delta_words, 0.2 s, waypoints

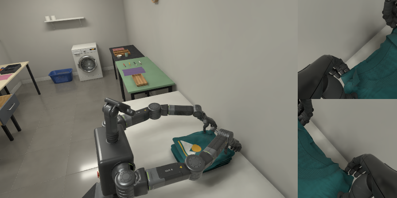R 470 923 852, -1 100 0, 84 1 54, 51, tips 15 14 124, 21 79 125, 4 79 125, -12 79 122, -28 82 109. L 397 921 1051, 0 100 0, -99 0 -15, 51, tips 15 -14 124, 21 -79 126, 4 -79 125, -13 -79 121, -28 -82 109. Base. Camera 1817, -4 50 87, 100 7 0

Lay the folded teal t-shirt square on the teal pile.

R right 2 up 5 tipright 1 close 1t500499500i500501501m500501500r500500500l501501500 L right 1 up 5 near 1 tipright 2 open 1t500500499i500500499m500499500r500500500l501500500 B500500500
